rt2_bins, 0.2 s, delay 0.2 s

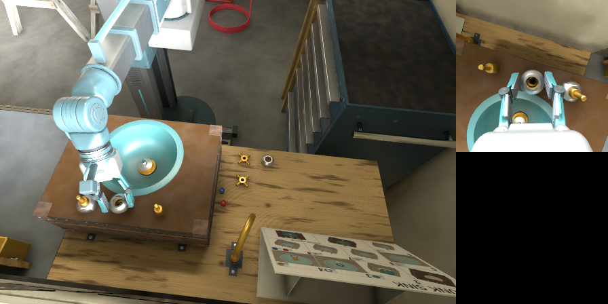R 95 -798 221, 16 -47 -87, -95 -32 0, 47. Camera 362 -970 823, -3 49 -87, 99 11 3

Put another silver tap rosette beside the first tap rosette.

0 128 128 121 128 128 128 157
